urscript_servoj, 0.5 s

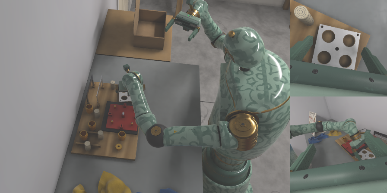R joints 19 54 33 136 -80 78 -40, 371 -235 326, 39 91 -12, 92 -39 -1, 110. L joints 86 9 -78 76 -124 77 -33, 566 -90 48, 14 -49 -86, -97 -25 -2, 110. Torso joints 265. Camera 392 960 1234, 6 -65 -75, -99 -15 6
servoj([0.3374, 0.9362, 0.5763, 2.3655, -1.3881, 1.3595, -0.7035]) # right
rq_move(0) # right
servoj([1.4967, 0.1535, -1.3658, 1.3337, -2.1568, 1.3441, -0.5718]) # left
rq_move(0) # left
set_torso([0.265])

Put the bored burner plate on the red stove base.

servoj([0.3393, 0.9372, 0.5765, 2.3654, -1.3871, 1.3591, -0.7021]) # right
servoj([1.4510, 0.1469, -1.3544, 1.3207, -2.1950, 1.3319, -0.5839]) # left
